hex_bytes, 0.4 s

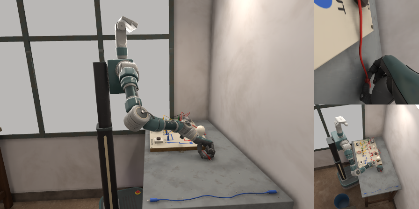R 278 522 912, 18 79 -58, 96 0 29, 1, tips 18 35 106, 19 58 107, 6 44 69, -10 40 61, -21 40 55. Base. Camera 1323, 0 22 98, 100 2 0

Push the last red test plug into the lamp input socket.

70E7E767688390F8E5FEB7F57A883D7ED8448418018017C480280A7CC7FD8127D5800800800
